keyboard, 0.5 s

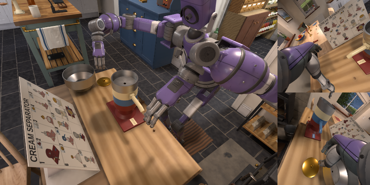R -196 513 771, 0 100 0, 13 0 -99, 29, tips 15 23 124, 21 67 125, 4 67 125, -13 68 122. L 100 402 336, 0 100 0, 80 0 60, 96, tips 15 26 115, 21 -119 116, 4 -120 117, -12 -120 113. Base. Camera 667, 3 69 73, 100 -4 0

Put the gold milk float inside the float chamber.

R> a6 f77 w10 q1 x4 thumb 0 3 0 index 0 3 0 middle 0 2 0
